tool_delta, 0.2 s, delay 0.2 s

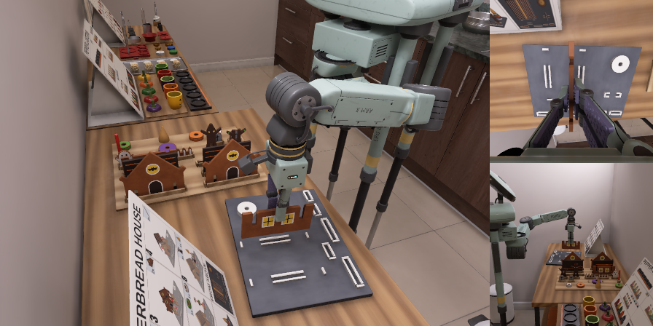R 84 478 497, 0 100 1, -22 0 98, 7. Base. Camera 618, 2 59 81, 100 -3 0

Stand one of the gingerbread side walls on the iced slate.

R491433533501500503501 B500500500
